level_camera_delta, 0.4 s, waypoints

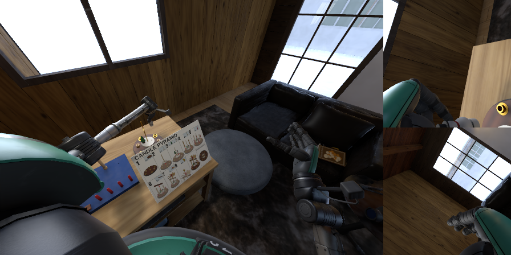R 304 302 297, -46 -16 87, 89 -10 45, 96, tips 15 -12 123, 21 106 124, 4 106 125, -13 107 122, -28 104 102. L -269 522 634, -40 92 1, 1 2 -100, 7, tips 15 -30 124, 16 -61 125, 7 -45 63, -10 -42 56, -22 -42 51. Base. Head 22 43. Camera 767, 0 68 73, 100 0 0

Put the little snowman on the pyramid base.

R500500500500500500500 L482590494499520510493t502490497i502510497m500501501r500500500l500500500 B500500499
